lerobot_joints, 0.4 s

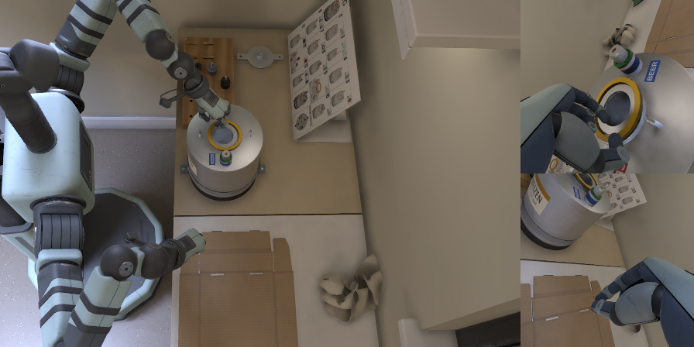R joints 159 78 68 133 78 -26 -60, 360 -264 1048, 0 0 -100, 83 56 0, 0, tips 13 37 104, 14 46 105, 5 37 57, -8 35 50. L joints 137 40 68 121 52 -7 -39, 456 82 1015, 1 -2 -100, -81 59 -2, 9, tips 14 -23 90, 15 -53 92, 5 -37 55, -8 -35 50. Torso joints 652. Base. Camera 372 -599 2264, 14 38 -91, 99 -14 9
{"right_j1.pos": 159.2, "right_j2.pos": 78.0, "right_j3.pos": 67.6, "right_j4.pos": 132.6, "right_j5.pos": 78.1, "right_j6.pos": -26.1, "right_j7.pos": -60.1, "right_grip.pos": 0, "right_thumb_x.pos": 12.7, "right_thumb_y.pos": 36.8, "right_thumb_z.pos": 103.9, "right_index_x.pos": 13.6, "right_index_y.pos": 46.3, "right_index_z.pos": 104.7, "right_middle_x.pos": 5.4, "right_middle_y.pos": 37.2, "right_middle_z.pos": 57.0, "right_ring_x.pos": -8.3, "right_ring_y.pos": 35.2, "right_ring_z.pos": 50.1, "left_j1.pos": 137.0, "left_j2.pos": 39.9, "left_j3.pos": 67.9, "left_j4.pos": 120.7, "left_j5.pos": 52.0, "left_j6.pos": -7.3, "left_j7.pos": -38.5, "left_grip.pos": 11, "left_thumb_x.pos": 14.3, "left_thumb_y.pos": -23.5, "left_thumb_z.pos": 90.0, "left_index_x.pos": 14.8, "left_index_y.pos": -52.9, "left_index_z.pos": 91.6, "left_middle_x.pos": 5.2, "left_middle_y.pos": -37.4, "left_middle_z.pos": 55.4, "left_ring_x.pos": -8.3, "left_ring_y.pos": -35.2, "left_ring_z.pos": 50.2, "t1.pos": 651.9, "forward.pos": 0.0, "left.pos": 0.0, "turn_left.pos": 0.0}

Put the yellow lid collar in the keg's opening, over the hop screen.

{"right_j1.pos": 159.2, "right_j2.pos": 78.0, "right_j3.pos": 67.6, "right_j4.pos": 132.6, "right_j5.pos": 78.1, "right_j6.pos": -26.1, "right_j7.pos": -60.1, "right_grip.pos": 1, "right_thumb_x.pos": 12.6, "right_thumb_y.pos": 39.2, "right_thumb_z.pos": 103.0, "right_index_x.pos": 13.8, "right_index_y.pos": 43.7, "right_index_z.pos": 103.8, "right_middle_x.pos": 5.4, "right_middle_y.pos": 37.2, "right_middle_z.pos": 57.1, "right_ring_x.pos": -8.2, "right_ring_y.pos": 35.3, "right_ring_z.pos": 49.6, "left_j1.pos": 138.1, "left_j2.pos": 39.6, "left_j3.pos": 68.3, "left_j4.pos": 119.7, "left_j5.pos": 52.5, "left_j6.pos": -8.9, "left_j7.pos": -38.5, "left_grip.pos": 8, "left_thumb_x.pos": 14.3, "left_thumb_y.pos": -26.2, "left_thumb_z.pos": 90.5, "left_index_x.pos": 14.3, "left_index_y.pos": -53.9, "left_index_z.pos": 91.7, "left_middle_x.pos": 5.2, "left_middle_y.pos": -36.6, "left_middle_z.pos": 62.1, "left_ring_x.pos": -8.3, "left_ring_y.pos": -34.1, "left_ring_z.pos": 55.2, "t1.pos": 651.9, "forward.pos": -0.1, "left.pos": -0.2, "turn_left.pos": 0.0}
